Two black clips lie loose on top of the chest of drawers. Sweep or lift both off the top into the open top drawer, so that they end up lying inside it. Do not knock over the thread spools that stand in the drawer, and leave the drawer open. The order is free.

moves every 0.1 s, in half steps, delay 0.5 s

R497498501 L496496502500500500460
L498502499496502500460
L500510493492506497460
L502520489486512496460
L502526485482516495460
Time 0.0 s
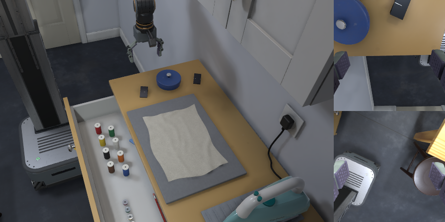C547 R333680393524596485430507429106e289655472 L484683489500600500407500463106e460607564

L505532484476520497500
L505536482472522496500
L502538485470524495500
L499538490470526495500
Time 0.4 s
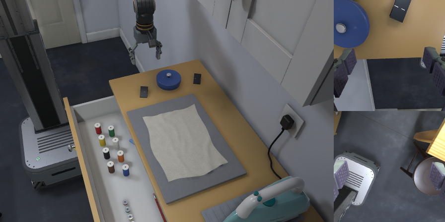C547 R333680393524596485430506429106e289655471 L484685488500600497406499465085e460607565

L494538494470526495500
L490540501470524495500
L487536506471522494500
L486532510475520494500
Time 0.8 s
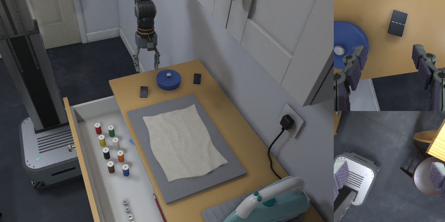C547 R333680393524596485430506429106e289655471 L486692484501598482403497477062e459606566

L485524512482516495500
L485520512485512498500
L489510510
L494504506496504500500
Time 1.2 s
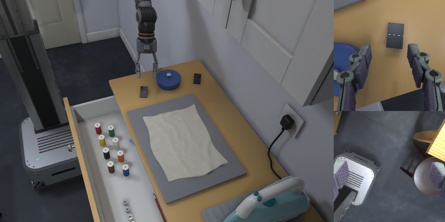C547 R333680393524596485430506429106e289655471 L485700483499593464400497494052e459605569

hold
hold
hold
hold
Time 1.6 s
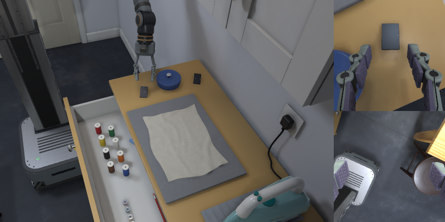C547 R333680393524596485430506429106e289655471 L483705485498588453400500504052e457605571

hold
L495494504
hold
L495494504
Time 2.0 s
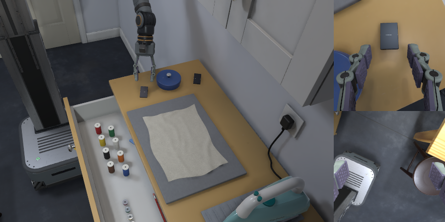C547 R333680393524596485430506429106e289655471 L483705485497588452400500506052e457606572

hold
hold
hold
L498506492
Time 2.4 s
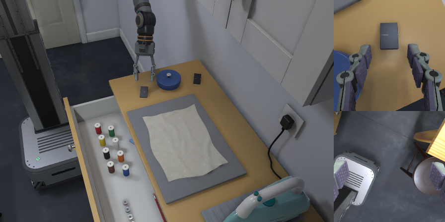C547 R333680393524596485430506429106e289655471 L482705485497588452400500505052e457606572

L498518480
L498532473498498499500
L497538472
L497536479
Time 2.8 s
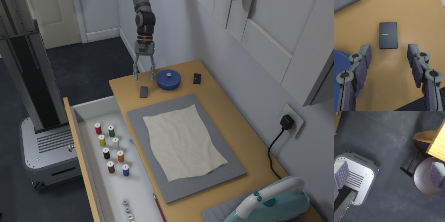C547 R333680393524596485430506429106e289655471 L482705485497588452400500505052e458604571

L496528488
L498518496501500498500
L498512499
hold
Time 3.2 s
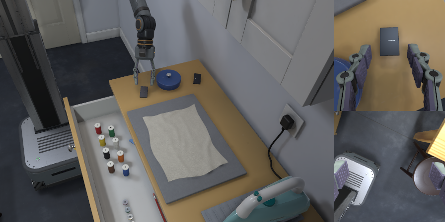C547 R333680393524596485430506429106e289655471 L482709482497587451400500505052e452617573

L497500501
hold
hold
L497496501500500500460
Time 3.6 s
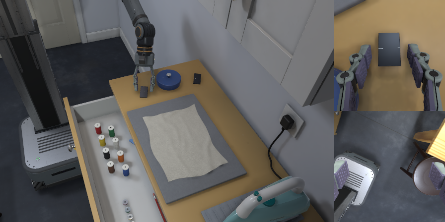C547 R333680393524596485430506429106e289655471 L482715479498587452400500505052e446628570

L497498501500500500460
L497498501500500500460
L498498503500500500460
L498496503500500500462
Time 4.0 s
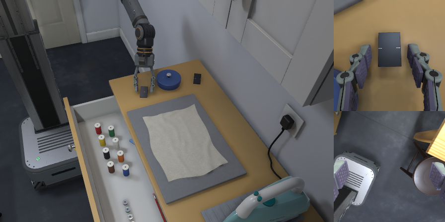C547 R333680393524596485430506429106e289655471 L482715479498588452400500505052e445630569

hold
hold
hold
hold
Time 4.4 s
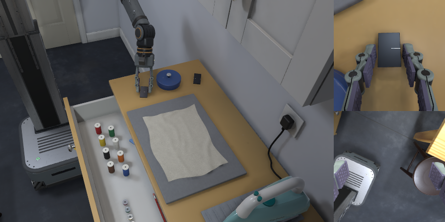C547 R333680393524596485430506429106e289655471 L482715479498588452400500505032e445630569

hold
L496492500
L492486497
L482480491
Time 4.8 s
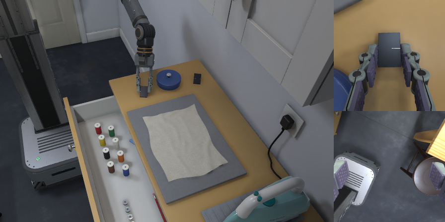C547 R333680393524596485430506429106e289655471 L482715479498588452400500505031e445629569

L471476486
L449468475
L430464465
L406466457506494502500
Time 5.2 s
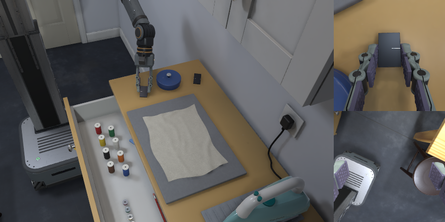C547 R333680393524596485430506429106e289655471 L482715479498588452400500505031e445629569

L393474456511486502500
L388488460515478502500
L391502467517472503500
L398524478518472505500
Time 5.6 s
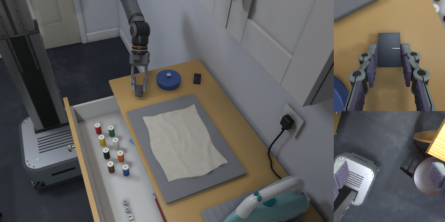C547 R333680393524596485430506429106e289655471 L476710476498588452400500505031e446627571

L409544490519472503500
L423568501521472504500
L439586511521472504500
L455602514519474503500
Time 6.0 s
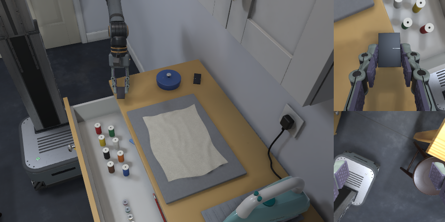C547 R333680393524596485430506429106e289655471 L457707468501591458400499495031e439636570

L472606515517476503500
L485602512511484502500
L495592508506492502500
L497578505503496499500
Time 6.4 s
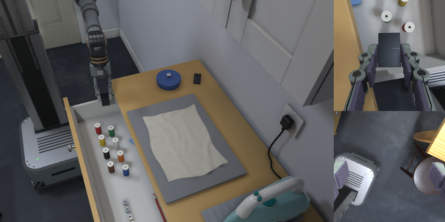C547 R333680393524596485430506429106e289655471 L441716466506596471403499476031e415653561

L501566503
L499554502
L501542503
L501528503
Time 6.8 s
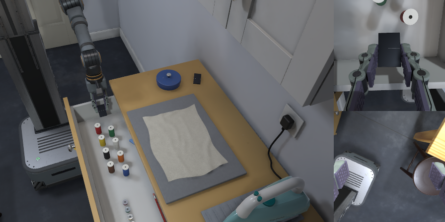C547 R333680393524596485430506429106e289655471 L436736468507598482407500464031e402658552

L499518502
L499508502
hold
hold
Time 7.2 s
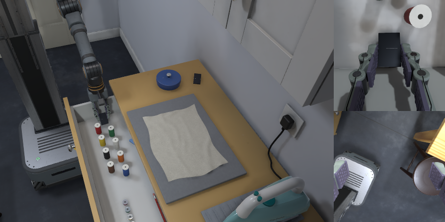C547 R333680393524596485430506429106e289655471 L436749468507598483407500462031e401659546

hold
hold
hold
L502500501
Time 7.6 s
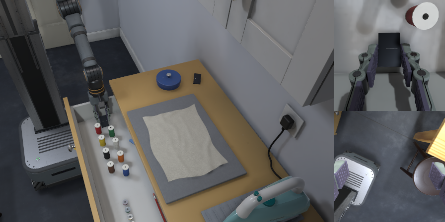C547 R333680393524596485430507429106e289655471 L436752468507598482407500463031e401660544

hold
hold
hold
L499498502500500500513
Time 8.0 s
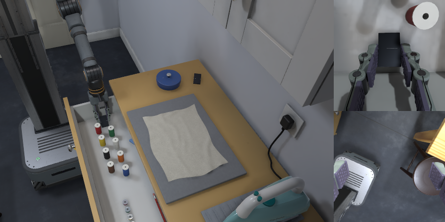C547 R333680393524596485430507429106e289655471 L436752468507598482407500463031e401660544

hold
hold
hold
hold
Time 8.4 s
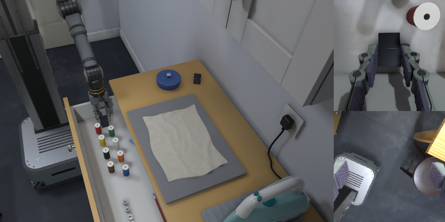C547 R333680393524596485430507429106e289655471 L436752468507598482407500463031e401659544

hold
hold
hold
R501498513496500500500
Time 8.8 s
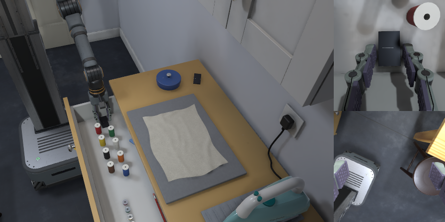C547 R333680393524596485430507429106e289655471 L436752468507598483407500463043e401659544

R505498527494498498500
R508496540490498496500
R508492548490498494500 L501498503
R506492544490498494500
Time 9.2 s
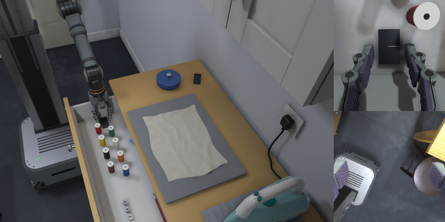C547 R333680393524596485430507429106e289655471 L436752468507598483407500463044e401659544

R505494534493498493500
R503496521
R501498510499500497500
hold
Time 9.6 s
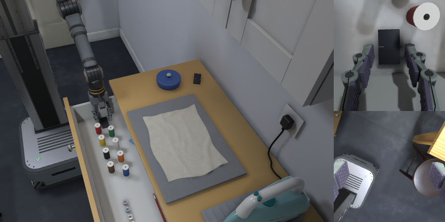C547 R334679398526595481431504428106e289656476 L436752468507598483407500463044e401660544

hold
hold
hold
hold
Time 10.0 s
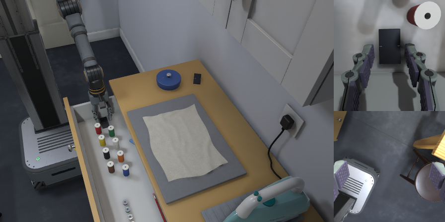C547 R335678404529593477431503427106e287658484 L436752468507598482407500463044e401659544

hold
hold
hold
R498498503 L499484502
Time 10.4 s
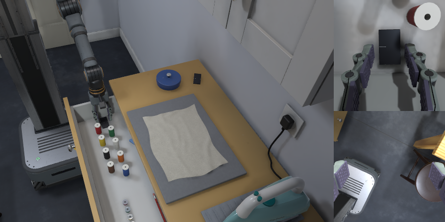C547 R335679404529593477431504427106e287658484 L436752468507598483407500463044e401659544

L499466502
L499446502
L497432501
L493416493500502500500
